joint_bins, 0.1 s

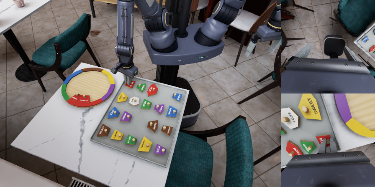R joints 30 21 -21 132 -23 14 21, 234 -402 778, 0 0 -100, -75 -66 0, 11. L joints -24 15 -10 100 -18 71 21, 418 171 1025, 0 0 -100, 0 -100 0, 110. Torso joints 478. Base. Camera 944 -489 1532, -62 14 -77, 22 98 0

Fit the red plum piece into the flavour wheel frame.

127 122 128 129 128 134 128 16 128 128 128 128 128 128 128 255 128 128 128 128
